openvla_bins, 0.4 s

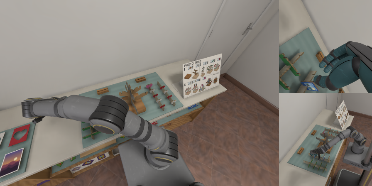R -380 80 586, 29 50 82, -40 -71 58, 17, tips 13 24 104, 18 54 105, 3 54 105. Base. Head -23 51. Camera 736, 0 -63 -78

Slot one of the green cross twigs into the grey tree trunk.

128 149 153 128 128 128 55 128 128 128 128 128 128 128 128 128 128 128 128 128 128
